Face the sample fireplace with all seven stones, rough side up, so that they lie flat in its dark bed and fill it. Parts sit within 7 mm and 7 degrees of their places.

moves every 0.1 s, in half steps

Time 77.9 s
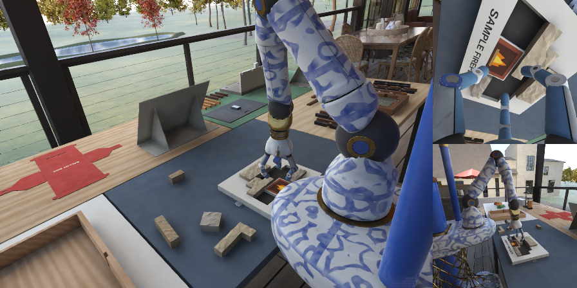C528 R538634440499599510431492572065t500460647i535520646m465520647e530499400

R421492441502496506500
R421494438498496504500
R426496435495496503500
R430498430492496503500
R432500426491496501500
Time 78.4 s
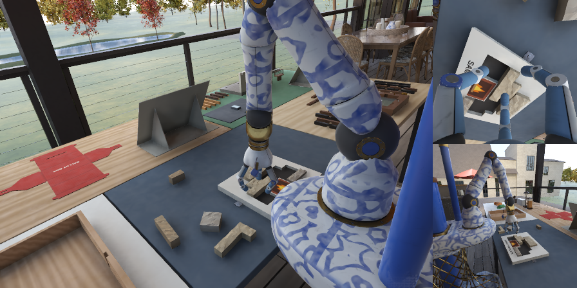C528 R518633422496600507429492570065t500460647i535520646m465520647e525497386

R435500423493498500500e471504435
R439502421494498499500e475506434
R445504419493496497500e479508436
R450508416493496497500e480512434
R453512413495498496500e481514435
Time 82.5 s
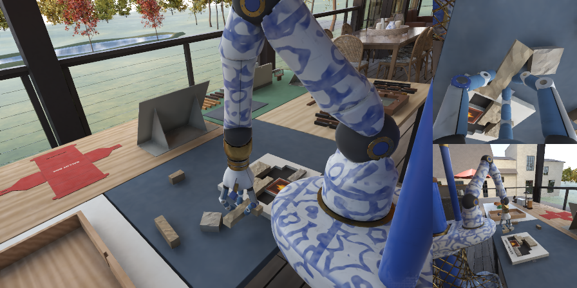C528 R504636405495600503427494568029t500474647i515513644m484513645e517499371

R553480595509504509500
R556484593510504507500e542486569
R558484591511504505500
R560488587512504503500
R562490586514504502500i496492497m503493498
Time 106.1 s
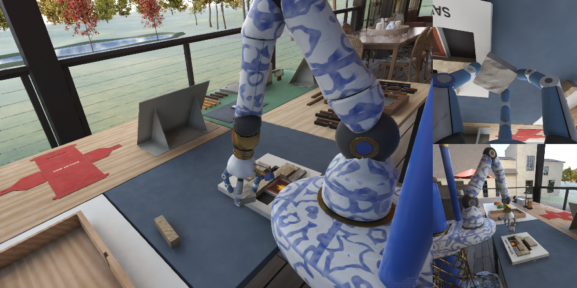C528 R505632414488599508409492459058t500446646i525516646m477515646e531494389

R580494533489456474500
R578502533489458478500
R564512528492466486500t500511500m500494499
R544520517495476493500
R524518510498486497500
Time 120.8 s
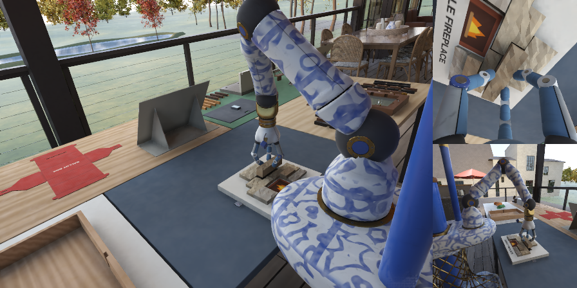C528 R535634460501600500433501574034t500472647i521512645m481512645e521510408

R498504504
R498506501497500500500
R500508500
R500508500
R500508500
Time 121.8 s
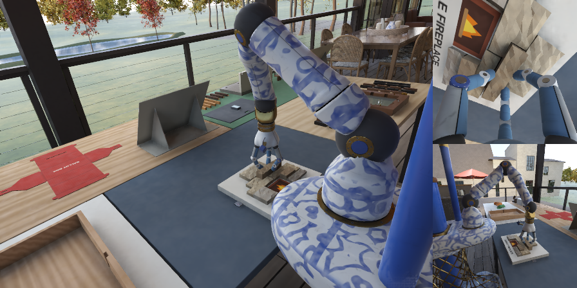C528 R534639460501600498433502574034t500472647i521512645m481512645e520514411

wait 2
R500498500
hold
Ri500496499m501495499
R500500500t500505499i500498500m500497500
R500502500t500499500i500499500m499500500
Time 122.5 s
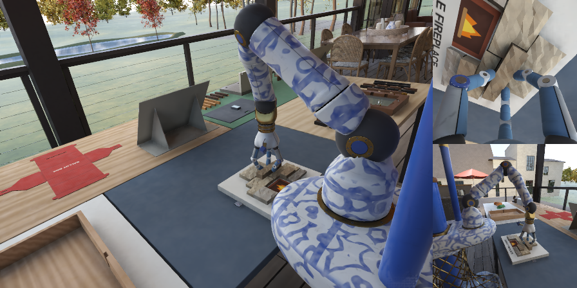C528 R534639460501600498433502574035t500472647i521513645m481512645e520514412

Ri501500500m499500500
Rt500499500i502501500m498500500
Rt500498500i503502500m497502500
Rt500498500i503502501m495503501
Ri503502501m495503501
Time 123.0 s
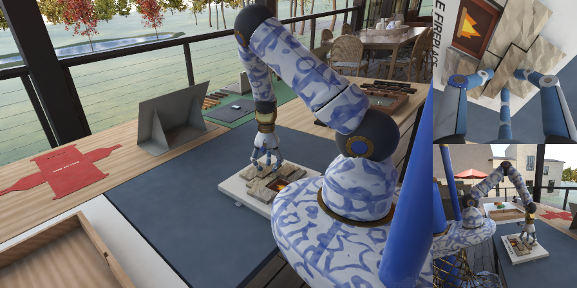C528 R534639460501600498433502574041t500469647i524514646m477514645e520514412

R500484500i503502501m496502501
R500460500i502501501m497501501
R500434500507500503500t500495500i506503501m493503501
R498412501516500506500t500489500i510506501m489506501
R500410503526500509500t500489500i510506500m490506500e540430429
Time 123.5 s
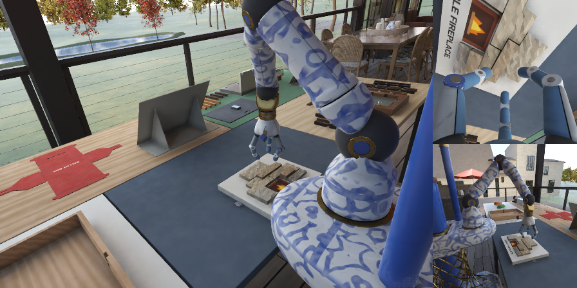C528 R534624461498600506433494574059t500462647i532518647m468519647e524505403

R499424506531500510500m493504500
R497432507533500511500
R499436506530500511500
R500452503522500507500
R498478501510500503500
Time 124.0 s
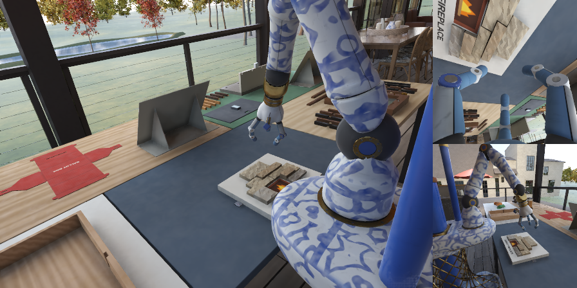C528 R534608462490595530434471569070t500457647i537521647m463521647e539490388

hold
hold
hold
hold
hold
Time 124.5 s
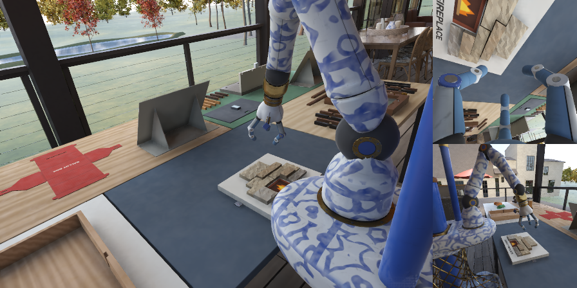C528 R533608463490595530434471570070t500457647i537521647m463521647e539490387

hold
hold
hold
hold
hold
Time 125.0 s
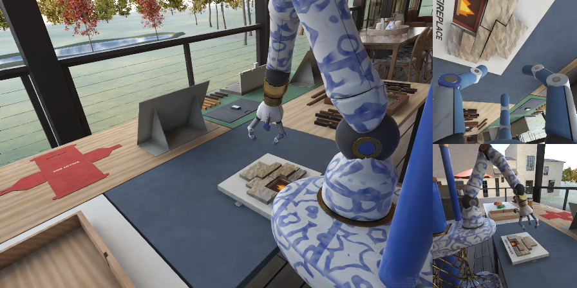C528 R533608463490595530434471570070t500457647i537521647m463521647e539490387

done
